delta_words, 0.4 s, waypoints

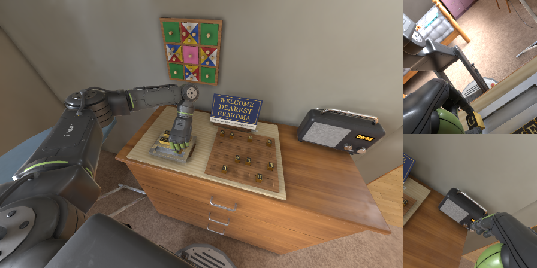R 446 182 176, 0 100 0, 40 0 92, 96, tips 15 -12 123, 21 106 124, 4 106 125, -13 107 122, -28 104 102. L -92 462 380, 1 100 0, 29 0 96, 10, tips 15 -30 124, 16 -65 126, 7 -45 63, -10 -42 56, -22 -42 51. Base. Head 24 45. Camera 534, 0 71 71, 100 0 0

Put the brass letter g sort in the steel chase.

R right 0 tipaway 0 L right 2 down 2 away 1 tipright 1 close 10t501485495i502516495m500500500r500500500l501500500 B500500500
